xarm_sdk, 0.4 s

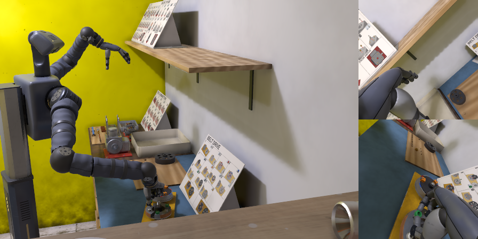R 295 -518 851, 1 2 -100, 70 71 2, 4, tips 18 33 106, 18 59 108, 6 44 64, -10 42 57, -22 42 52. L 470 71 1373, 25 -6 -97, -85 46 -24, 96, tips 15 12 123, 21 -106 124, 4 -106 125, -13 -107 122, -28 -104 102. Camera -460 -1789 1609, 56 79 -26, 81 -58 -1
right.set_servo_cartesian([295.3, -518.2, 850.8, 178.7, -0.4, 135.2])
right.set_gripper_position(32)
right.move_thumb(18.1, 33.2, 106.0)
right.move_index(18.2, 59.2, 107.8)
right.move_middle(6.0, 44.4, 64.5)
right.move_ring(-10.0, 42.3, 57.3)
right.move_little(-21.8, 41.5, 52.0)
left.set_servo_cartesian([469.9, 70.8, 1372.8, -165.9, 3.8, -117.4])
left.set_gripper_position(850)
left.move_thumb(15.1, 12.0, 123.1)
left.move_index(21.1, -105.7, 124.2)
left.move_middle(4.0, -106.3, 125.3)
left.move_ring(-12.5, -106.9, 121.6)
left.move_little(-28.2, -104.4, 102.2)

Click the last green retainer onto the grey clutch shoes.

right.set_servo_cartesian([295.6, -518.8, 847.2, 178.5, -0.4, 135.2])
right.set_gripper_position(4)
right.move_thumb(18.3, 35.8, 104.8)
right.move_index(19.0, 55.3, 106.1)
right.move_middle(6.0, 44.4, 64.4)
right.move_ring(-10.2, 41.6, 57.6)
right.move_little(-21.4, 41.0, 52.2)
left.set_servo_cartesian([469.6, 70.8, 1372.9, -165.8, 3.8, -117.4])
